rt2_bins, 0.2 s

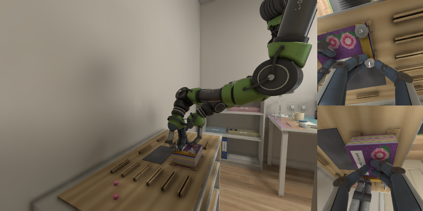R 449 45 87, 19 39 -90, -98 4 -19, 4, tips 0 -11 145, 12 10 147, -12 10 146. L 481 134 90, 0 -1 -100, 31 95 -1, 16, tips 0 18 144, 12 -14 146, -12 -16 146. Base. Camera 241 731 357, 48 -87 -11, -88 -48 -3

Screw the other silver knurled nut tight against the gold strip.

0 128 128 128 128 128 128 231 128 128 128 128 128 128 128 128 128 128 127 128 128 127 206 220 128 129 128 128 128 128 128 127 128 128 128 128
